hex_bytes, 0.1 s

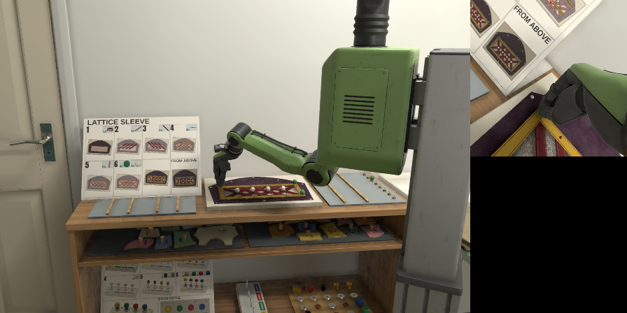R -51 494 1430, -3 100 5, -45 -6 89, 0, tips 16 44 123, 24 52 126, 6 50 124, -10 41 59. Base. Camera 548, 0 27 96, 100 0 0

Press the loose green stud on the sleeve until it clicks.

800800800800800800FFF80C8387ED7F87EB7F97FF7DF7F280080D7F2800800800
